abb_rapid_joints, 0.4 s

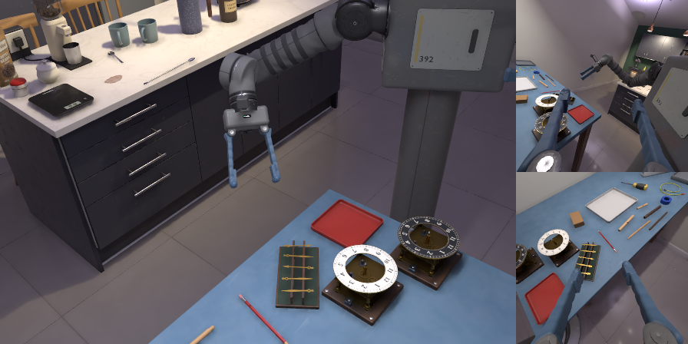R joints -1 59 19 120 -136 89 -32, 519 -433 209, 65 24 -72, 39 -92 5, 82. L joints 9 26 17 140 -96 97 -52, 328 123 357, 9 -99 -7, -99 -9 10, 124. Camera 1375 -214 896, -77 -19 -60, -20 98 -5
T_ROB_R: MoveAbsJ [-1.0,59.4,19.0,119.9,-136.1,89.3,-31.5], vmax, fine, tool0;
T_ROB_R: g_MoveTo 81.7;
T_ROB_L: MoveAbsJ [8.9,26.5,17.1,140.1,-96.3,97.3,-52.5], vmax, fine, tool0;
T_ROB_L: g_MoveTo 124.0;

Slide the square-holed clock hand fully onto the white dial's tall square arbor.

T_ROB_R: MoveAbsJ [35.7,55.9,-21.1,105.6,-151.5,104.7,-22.1], vmax, fine, tool0;
T_ROB_L: MoveAbsJ [8.8,26.4,17.2,140.1,-96.3,97.3,-52.5], vmax, fine, tool0;
